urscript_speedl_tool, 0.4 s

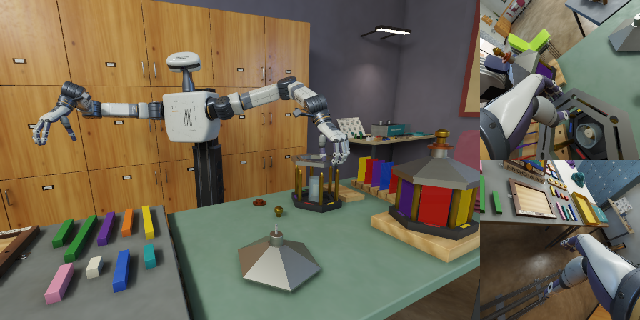R -734 85 906, 0 100 0, -36 0 -93, 96, tips 15 -12 123, 21 106 124, 4 106 125, -13 107 122, -28 104 102. L 314 184 789, -2 100 3, -43 -4 90, 29, tips 16 -24 124, 21 -68 125, 4 -68 125, -13 -67 122, -28 -65 109. Base. Camera 368, -1 21 98, 100 4 0

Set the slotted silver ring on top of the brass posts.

speedl(in_tool([0.000, 0.000, 0.000, 0.00, 0.00, 0.00]), a=5) # right
rq_move(0) # right
set_thumb([0.000, 0.000, 0.000]) # right
set_index([0.000, 0.000, 0.000]) # right
set_middle([0.000, 0.000, 0.000]) # right
set_ring([0.000, 0.000, 0.000]) # right
set_little([0.000, 0.000, 0.000]) # right
speedl(in_tool([-0.004, -0.002, 0.016, 0.00, 0.00, 0.00]), a=5) # left
rq_move(218) # left
set_thumb([-0.004, 0.000, -0.002]) # left
set_index([0.000, 0.000, 0.000]) # left
set_middle([0.000, 0.000, 0.000]) # left
set_ring([0.000, 0.000, 0.000]) # left
set_little([0.000, 0.000, 0.000]) # left
set_base([0.000, 0.000, 0.000])
